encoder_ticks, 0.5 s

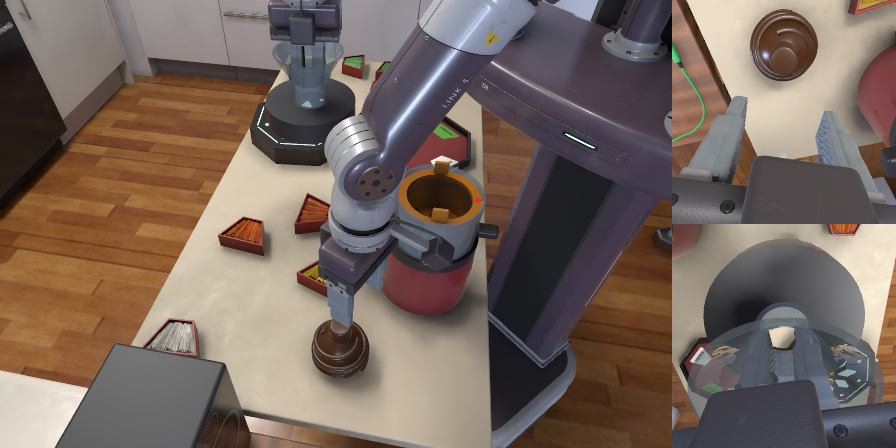R joints 13 4 26 114 0 37 -62, 360 -259 305, -1 0 -100, 76 -66 -1, 18. L joints -21 46 15 85 1 34 -52, 482 27 175, -1 0 -100, -95 -31 1, 58. Torso joints 782. Base. Camera 709 297 678, -40 -56 -72, -81 58 0
2197,2089,2339,3347,2047,2469,1342,18,1811,2570,2216,3016,2054,2439,1458,58,782,0,0,2048

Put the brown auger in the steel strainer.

2197,2089,2339,3346,2047,2470,1342,22,1811,2598,2225,3000,2049,2413,1478,58,782,0,0,2048
